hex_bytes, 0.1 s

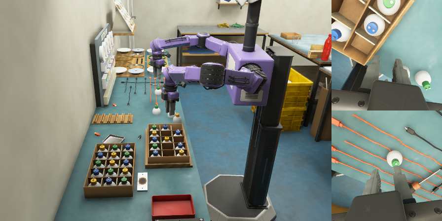R -51 636 1823, 0 100 0, -67 0 74, 27. L 29 663 1340, -1 100 0, -48 0 88, 27. Base. Camera 778, 0 44 90, 100 -1 0

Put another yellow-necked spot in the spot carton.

800800800800800800B737888847FF8008008E5B6F800800800
